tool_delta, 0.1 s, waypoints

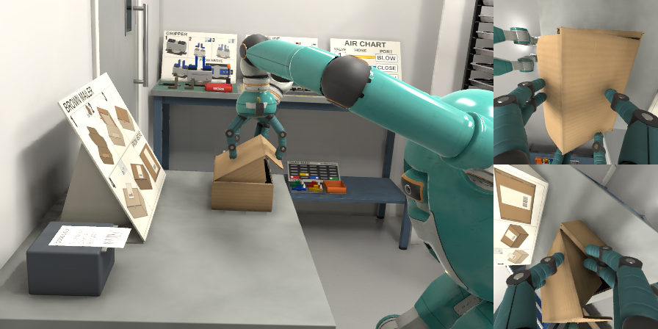R 3 361 1372, -44 81 -38, 62 58 53, 30, tips 0 -26 145, 12 22 146, -12 19 145. L 39 337 1252, 5 100 1, -100 5 -3, 90, tips 0 54 145, 12 -53 147, -12 -53 147. Base. Camera 451, 1 28 96, 100 -5 0

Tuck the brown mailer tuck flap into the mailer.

R501501505499501500499t500503500i500500501m500504501 L500504506490499500489t500494500i500504500m500506500 B500500500
